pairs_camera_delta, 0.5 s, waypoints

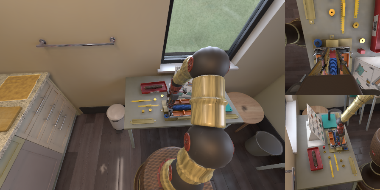R 229 75 1001, 0 60 80, -6 -80 60, 22. Base. Camera 951, 0 -60 -80

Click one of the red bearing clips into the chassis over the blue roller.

position x=+0 y=+6 z=+8 rotation rx=+0.1 ry=-0.4 rz=-0.5 grip=-11 | base forward=+0 left=+0 turn_left=+0.0
